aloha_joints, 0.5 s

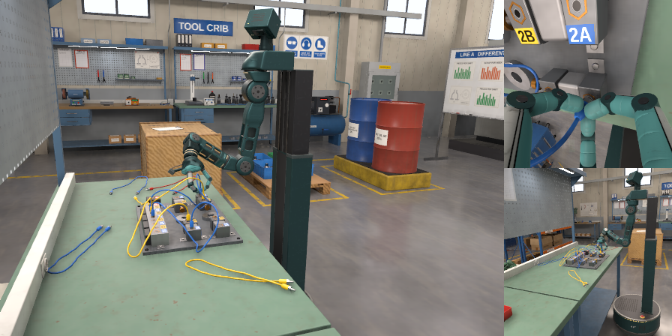R joints 4 2 121 54 -100 150, 362 117 913, -19 36 -91, -58 -79 -19, 7, tips 0 -15 136, 4 3 130, -13 7 136. Torso joints 701. Base. Camera 682 1664 1414, -33 -91 -24, -94 33 2
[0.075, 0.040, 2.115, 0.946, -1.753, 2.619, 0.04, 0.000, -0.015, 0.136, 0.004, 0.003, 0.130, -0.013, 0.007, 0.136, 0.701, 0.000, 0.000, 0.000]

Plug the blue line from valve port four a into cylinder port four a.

[0.089, 0.027, 2.126, 0.958, -1.746, 2.598, 0.00, 0.000, -0.004, 0.129, 0.000, 0.000, 0.127, 0.000, -0.005, 0.124, 0.700, 0.000, 0.000, 0.000]
